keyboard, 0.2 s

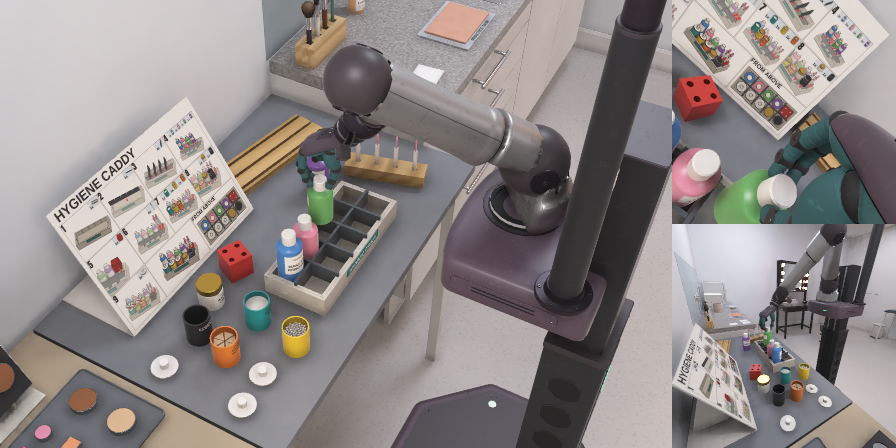R -39 1159 1276, 1 100 0, -93 0 37, 21, tips 15 26 124, 23 62 125, 6 62 125, -10 43 56, -22 42 51. Base. Camera 1357, 0 71 71, 100 0 0

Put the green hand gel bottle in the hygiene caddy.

> f12 x14 thumb 0 1 0 middle 0 1 1
